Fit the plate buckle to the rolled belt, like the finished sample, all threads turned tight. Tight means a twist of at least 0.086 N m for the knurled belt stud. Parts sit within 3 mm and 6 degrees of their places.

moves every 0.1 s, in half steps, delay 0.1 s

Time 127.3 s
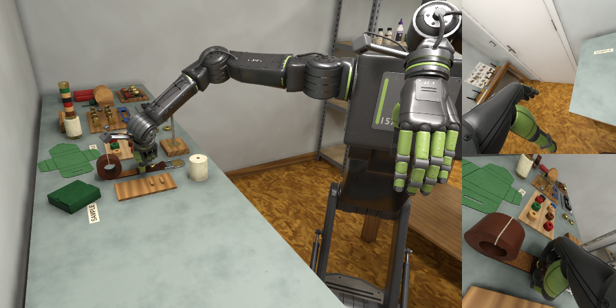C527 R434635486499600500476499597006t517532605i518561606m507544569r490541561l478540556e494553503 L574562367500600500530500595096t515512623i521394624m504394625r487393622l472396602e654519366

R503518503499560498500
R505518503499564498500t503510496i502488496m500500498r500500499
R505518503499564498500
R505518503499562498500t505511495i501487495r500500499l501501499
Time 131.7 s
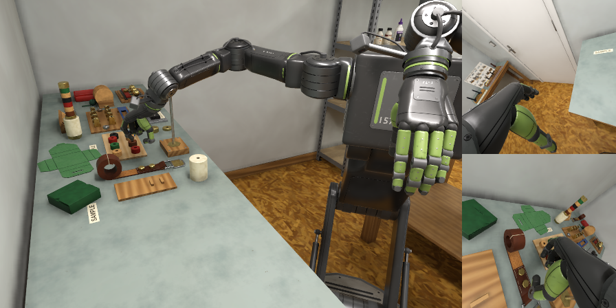C527 R434609486500600500411500545025t516520606i516575608m507544574r490540566l479539559e512549528 L573562367500600500530500595096t515512623i521394624m504394625r487393622l472396602e654519365

hold
hold
hold
hold
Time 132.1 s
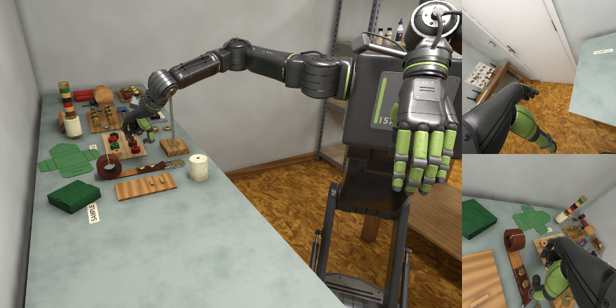C527 R434609486500600500411500545025t516520606i516575608m507544574r490540566l479539559e512549528 L573562367500600500530500595096t515512623i521394624m504394625r487393622l472396602e654519365

done
